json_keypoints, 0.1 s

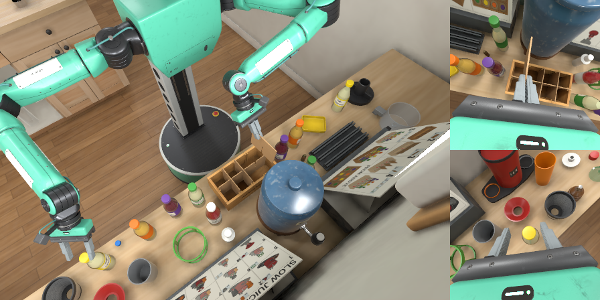R 531 -708 216, 51 -37 -78, -59 -81 0, 60. L 573 -19 267, 55 2 -83, 4 -100 0, 2. Camera 910 -379 1055, -41 26 -88, 61 79 -5
{"right": {"points": [469.6, -663.1, 309.0, 554.3, -675.7, 215.9, 507.2, -740.2, 216.0]}, "left": {"points": [506.5, -21.7, 366.4, 573.4, -30.2, 266.6, 572.6, -8.2, 266.6]}}

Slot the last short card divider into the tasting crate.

{"right": {"points": [469.8, -662.8, 309.2, 554.5, -675.4, 216.1, 507.4, -739.9, 216.2]}, "left": {"points": [499.3, -33.2, 323.5, 565.6, -44.7, 223.6, 566.0, -24.7, 223.6]}}
